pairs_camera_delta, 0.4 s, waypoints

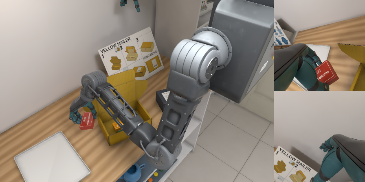R -35 -437 1138, 1 74 68, -72 -46 51, 96, tips 15 -12 123, 21 106 124, 4 106 125, -13 107 122. L -224 116 969, 19 77 61, 98 -11 -16, 50, tips 15 -8 124, 21 -73 126, 4 -73 126, -12 -73 122. Base. Camera 1794, -1 -74 -68

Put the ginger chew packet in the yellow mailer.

R: position x=+0 y=+0 z=+0 | L: position x=+56 y=-17 z=+20 rotation rx=+6.6 ry=+17.7 rz=+17.1 grip=-14 thumb thumb_x=+0 thumb_y=-14 thumb_z=-1 index index_x=+0 index_y=+7 index_z=-2 middle middle_x=+0 middle_y=+5 middle_z=-2 ring ring_x=+0 ring_y=+0 ring_z=+0 | base forward=+0 left=+0 turn_left=+0.0
